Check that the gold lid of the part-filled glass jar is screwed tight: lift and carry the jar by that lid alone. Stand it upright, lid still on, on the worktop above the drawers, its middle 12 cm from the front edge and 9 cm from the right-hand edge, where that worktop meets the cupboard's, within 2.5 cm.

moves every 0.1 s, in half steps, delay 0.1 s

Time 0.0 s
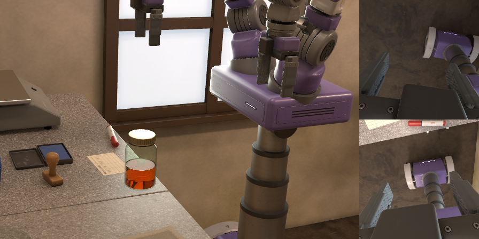C520 R484586645500600500460500592094e522520709 L563599588500600500460500592094e610507635

hold
L489502498500500502500
L473504498499500504500
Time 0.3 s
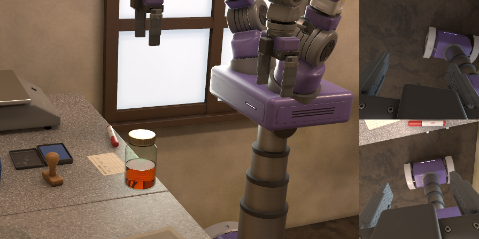C520 R484586645500600500460500592094e522520709 L561599587499600500460500592094e610507635

L445510495496500507500
L416514493493500512500
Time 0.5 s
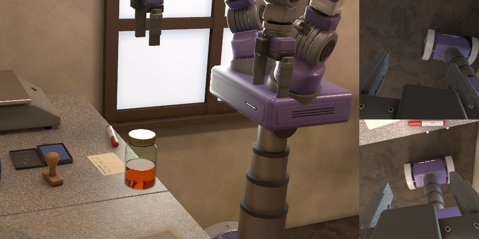C520 R484586645500600500460500592094e522520709 L554600587496600498460500592094e608507633

L395518492494500516500
L387520490492500518500
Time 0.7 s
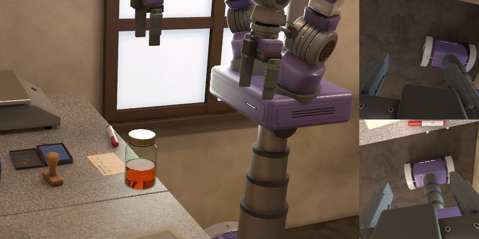C520 R484586645500600500460500592094e522520709 L546602586492600496460500592094e603509629

L385522491492500518500
L385522491492500518500
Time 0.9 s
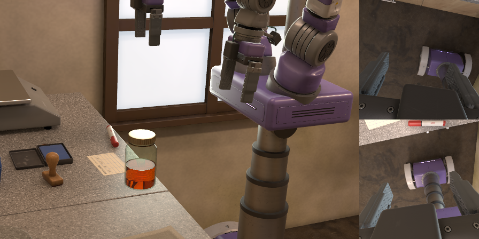C520 R484586645500600500460500592094e522520709 L534604585485599493460500592094e598510625

L384524489493500520500
L384526489491500521500
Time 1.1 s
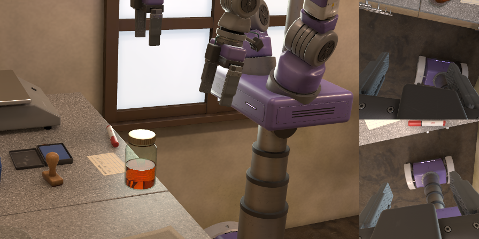C520 R484586645500600500460500592094e522520709 L521607584479597491460500592094e591513621

L386528488490500519500
L388532488492500518500
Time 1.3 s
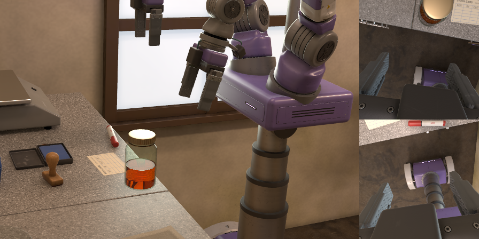C520 R484586645500600500460500592094e522520709 L509609583472595488460500592094e584516617

L398536485492500518500
L414540485492500516500
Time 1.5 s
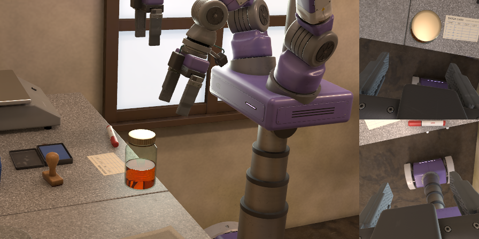C520 R484587645500600500460500592094e522520709 L496614581465592485460500592094e577519615

L438536488495500512500
L463528490496500509500
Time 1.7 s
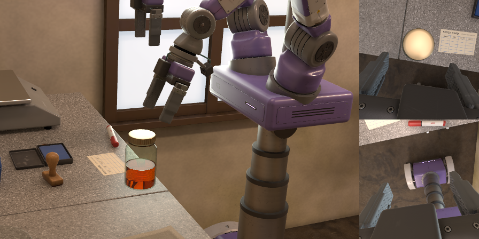C520 R484587645500600500460500592094e522520709 L491617581462591484460500592094e571523613

L482518492
hold
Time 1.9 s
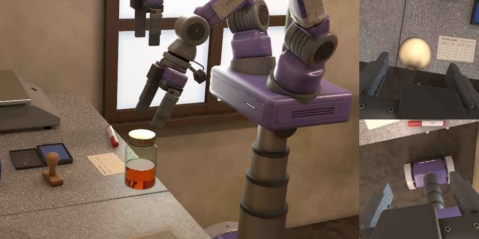C520 R484587645500600500460500592094e522520709 L488620580460590483460500592094e569524613

hold
hold
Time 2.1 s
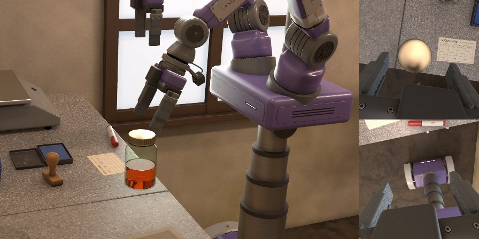C520 R484586645500600500460500592094e522520709 L488620580460590483460500592094e569524612

hold
L501512494
L497524486
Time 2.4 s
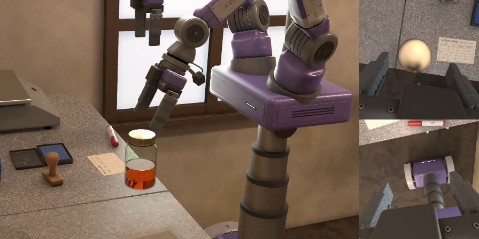C520 R484586645500600500460500592094e522520709 L488621579460590483460500592094e568525612

L490536484
L485542487
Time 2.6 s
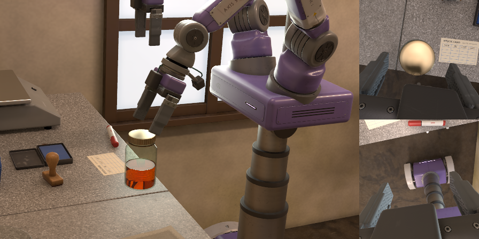C520 R484587645500600500460500592094e522520709 L487625577460590483460500592094e566527611

L486534491
L491522496
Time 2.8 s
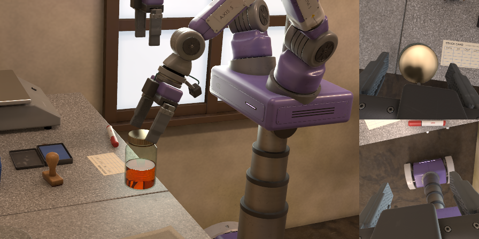C520 R484587645500600500460500592094e522520709 L486628577460590483460500592094e564530609

hold
L500502500
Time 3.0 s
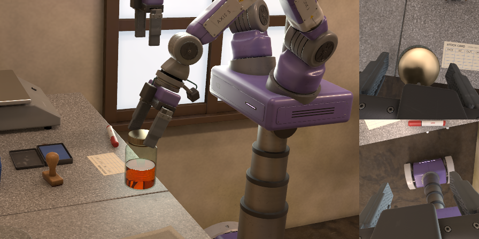C520 R484587645500600500460500592094e522520709 L485629576460590483460500592094e563530609

L500500500
L500500500500500500460
L500500500500500500460
L500500500500500500460
hold
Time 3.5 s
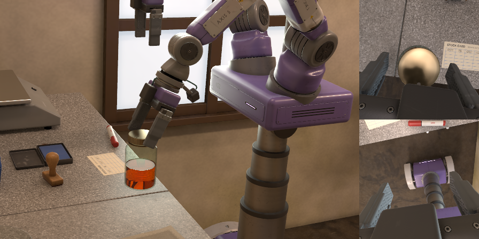C520 R484587645500600500460500592094e522520709 L485629576460590483460500592094e563530609

hold
L500500500500500500460
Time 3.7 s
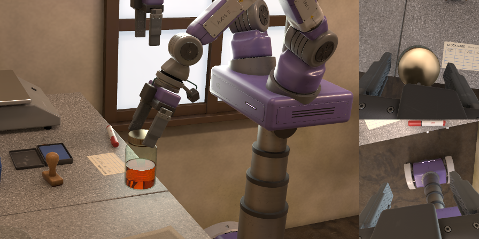C520 R484587645500600500460500592094e522520709 L485629576460590483460500592065e563530609

L500500500500500500460
L500500500500500500490
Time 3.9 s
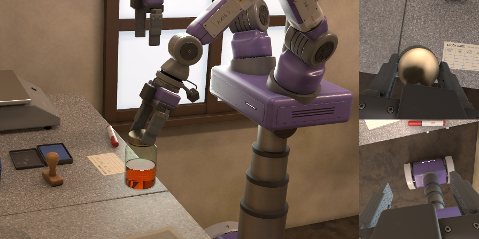C520 R484587645500600500460500592094e522520709 L485629576460590482460500592063e563530609

L500500500500500500490
L500500500500500500490
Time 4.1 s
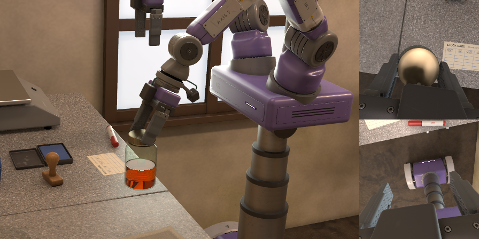C520 R484587645500600500460500592094e522520709 L485629576460590482460500592063e563530609

hold
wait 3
L500492500
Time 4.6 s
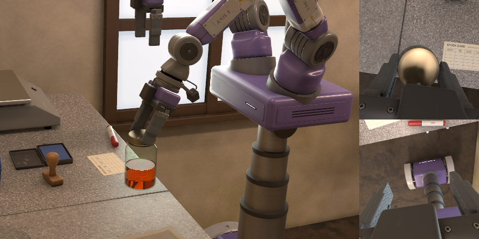C520 R484587645500600500460500592094e522520709 L485629576460590482460500592063e563530609

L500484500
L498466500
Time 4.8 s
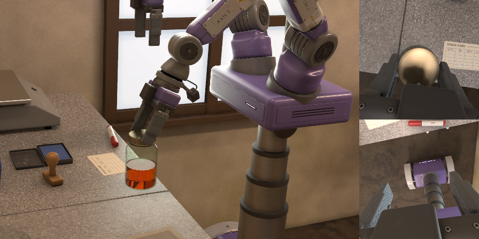C520 R484587645500600500460500592094e522520709 L485628576460590483460500592063e563530609

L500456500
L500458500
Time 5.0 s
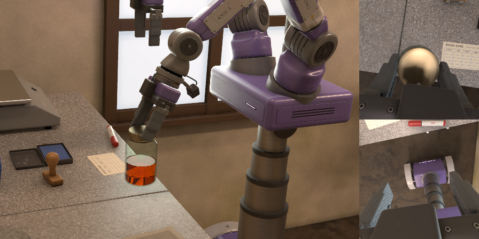C520 R484587645500600500460500592094e522520709 L485624576460590483460500592064e565528610

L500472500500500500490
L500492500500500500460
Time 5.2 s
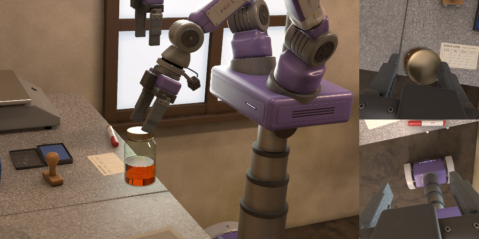C520 R484586645500600500460500592094e522520709 L485621576460590482460500592064e566527611

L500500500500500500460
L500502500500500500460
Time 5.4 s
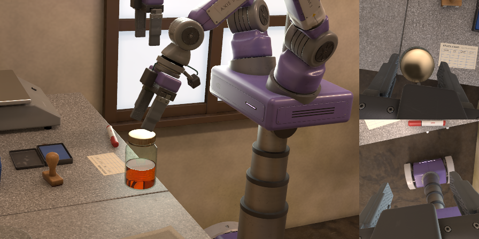C520 R484587645500600500460500592094e522520709 L485621576460590482460500592064e567527611

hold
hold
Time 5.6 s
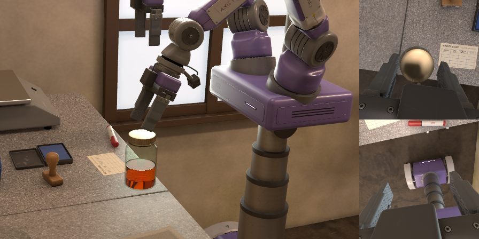C520 R484586645500600500460500592094e522520709 L485621576460590482460500592064e566527611

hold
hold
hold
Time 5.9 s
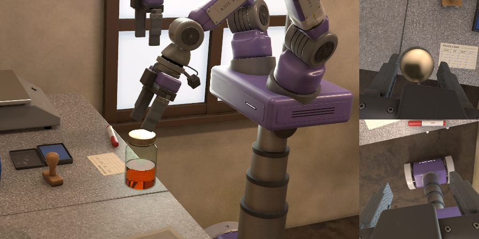C520 R484587645500600500460500592094e522520709 L485621576460590482460500592059e566527611

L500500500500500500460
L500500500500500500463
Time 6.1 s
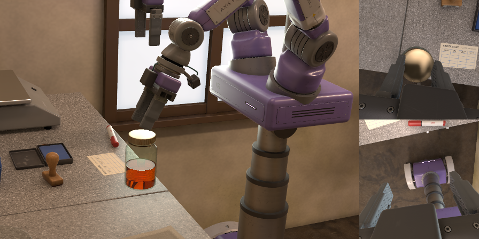C520 R484586645500600500460500592094e522520709 L485621576460590482460500592024e566527611

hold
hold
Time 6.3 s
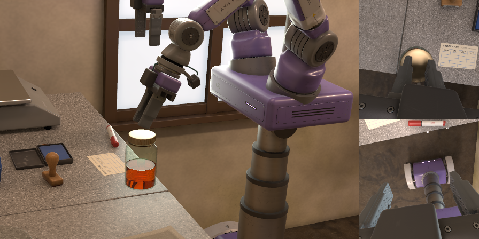C520 R484587645500600500460500592094e522520709 L485621576460590482460500592010e566527611

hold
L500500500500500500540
